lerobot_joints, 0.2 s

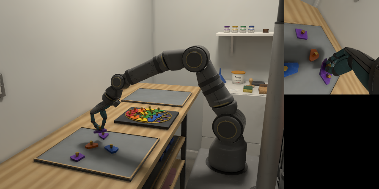R joints 6 22 6 94 10 31 -24, 575 25 78, -3 -5 -100, 96 27 -4, 4, tips 13 29 104, 20 47 105, 5 45 105. Torso joints 527. Base. Camera 37 919 512, 34 -90 -28, -94 -35 -2
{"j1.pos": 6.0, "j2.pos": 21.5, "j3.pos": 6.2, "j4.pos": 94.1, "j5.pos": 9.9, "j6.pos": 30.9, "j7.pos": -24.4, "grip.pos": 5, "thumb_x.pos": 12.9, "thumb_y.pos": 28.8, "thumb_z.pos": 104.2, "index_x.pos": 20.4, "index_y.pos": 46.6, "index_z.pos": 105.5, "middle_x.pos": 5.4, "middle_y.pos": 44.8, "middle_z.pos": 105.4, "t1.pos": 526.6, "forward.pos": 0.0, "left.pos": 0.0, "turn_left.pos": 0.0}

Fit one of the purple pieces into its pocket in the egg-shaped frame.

{"j1.pos": 18.9, "j2.pos": 15.0, "j3.pos": 9.4, "j4.pos": 102.6, "j5.pos": 18.3, "j6.pos": 33.6, "j7.pos": -42.5, "grip.pos": 0, "thumb_x.pos": 13.8, "thumb_y.pos": 38.1, "thumb_z.pos": 101.4, "index_x.pos": 19.0, "index_y.pos": 40.9, "index_z.pos": 103.5, "middle_x.pos": 5.0, "middle_y.pos": 40.0, "middle_z.pos": 103.3, "t1.pos": 526.6, "forward.pos": 0.0, "left.pos": 0.1, "turn_left.pos": 0.0}
